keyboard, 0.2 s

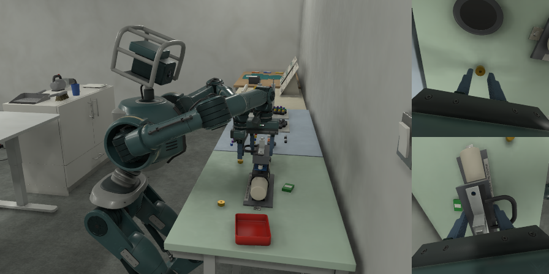R 200 448 1244, 1 100 0, -98 1 19, 55. L 151 557 1511, 0 100 0, -26 0 -97, 34. Base. Camera 598, 0 30 95, 100 0 0

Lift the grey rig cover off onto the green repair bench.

R> d3 r34 s11 x5 L> e19
